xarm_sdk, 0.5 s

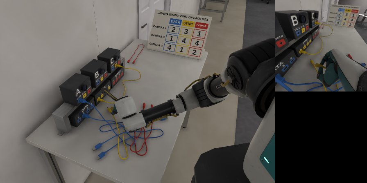R 312 -604 44, 43 -30 -85, -55 -83 1, 1, tips 17 35 106, 19 56 108, 6 45 63, -10 43 56, -22 42 51. Base. Camera 339 120 722, -15 -77 -62, -98 18 1
arm.set_servo_cartesian([312.3, -603.7, 44.4, 179.0, -31.7, -33.2])
arm.set_gripper_position(8)
arm.move_thumb(17.2, 34.7, 105.9)
arm.move_index(18.6, 56.5, 107.9)
arm.move_middle(6.4, 44.8, 62.7)
arm.move_ring(-10.1, 43.4, 55.8)
arm.move_little(-21.7, 41.9, 50.9)
base.move(0.0, 0.0, 0.0)

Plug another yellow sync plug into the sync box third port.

arm.set_servo_cartesian([282.7, -627.2, 45.0, 178.0, -28.4, -33.9])
arm.set_gripper_position(0)
arm.move_thumb(18.6, 45.6, 100.6)
arm.move_index(20.5, 45.8, 101.7)
arm.move_middle(6.5, 44.6, 63.2)
arm.move_ring(-10.3, 43.7, 55.6)
arm.move_little(-21.3, 41.8, 50.9)
base.move(0.1, 0.2, 0.0)
